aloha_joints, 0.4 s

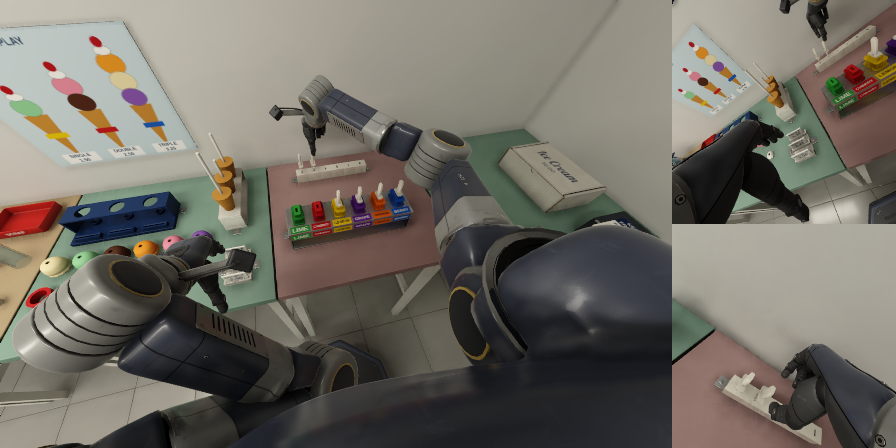R joints 19 82 -77 47 53 -64 39, 728 -179 958, -1 0 -100, 99 -14 -1, 25, tips 15 19 124, 15 75 126, 6 43 74, -10 40 66, -22 39 59. L joints -78 49 48 142 -60 -115 -28, 327 118 1025, 0 0 -100, -100 0 0, 96, tips 15 12 123, 21 -106 124, 4 -106 125, -13 -107 122, -28 -104 102. Torso joints 570. Base. Camera 102 -27 1421, 54 -21 -82, -36 -93 0
[-1.355, 0.862, 0.845, 2.479, -1.046, -2.014, -0.490, 1.00, 0.015, 0.012, 0.123, 0.021, -0.106, 0.124, 0.004, -0.106, 0.125, -0.013, -0.107, 0.122, -0.028, -0.104, 0.102, 0.339, 1.427, -1.344, 0.823, 0.924, -1.120, 0.675, 0.26, 0.015, 0.019, 0.124, 0.015, 0.075, 0.126, 0.006, 0.043, 0.074, -0.010, 0.040, 0.066, -0.022, 0.039, 0.059, 0.570, 0.000, 0.000, 0.000]

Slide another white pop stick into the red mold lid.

[-1.354, 0.863, 0.846, 2.479, -1.045, -2.014, -0.490, 1.00, 0.015, 0.012, 0.123, 0.021, -0.106, 0.124, 0.004, -0.106, 0.125, -0.013, -0.107, 0.122, -0.028, -0.104, 0.102, 0.340, 1.422, -1.345, 0.824, 0.918, -1.113, 0.679, 0.25, 0.015, 0.019, 0.124, 0.015, 0.075, 0.125, 0.006, 0.044, 0.073, -0.010, 0.040, 0.066, -0.022, 0.039, 0.059, 0.570, 0.000, 0.000, 0.000]
